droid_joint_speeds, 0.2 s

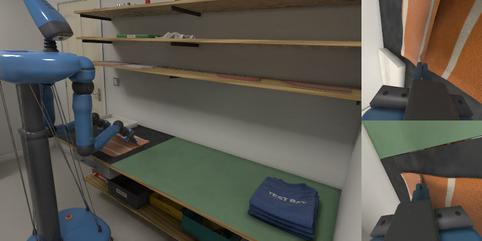R joints -15 -9 115 -11 -65 106, 513 -141 50, 67 -1 -74, -74 0 -67, 3. L joints -14 -9 115 -10 -65 -76, 514 147 51, 67 0 -74, -74 0 -67, 3. Torso joints 667. Base. Camera -627 -1416 758, 77 57 -30, 60 -80 4

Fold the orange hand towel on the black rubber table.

[-0.04, -0.11, -0.06, -0.04, 0.15, 0.08, 1.00, -0.02, -0.11, -0.06, -0.03, 0.17, 0.06, 0.98, 0.000, 0.000, 0.000, 0.00]
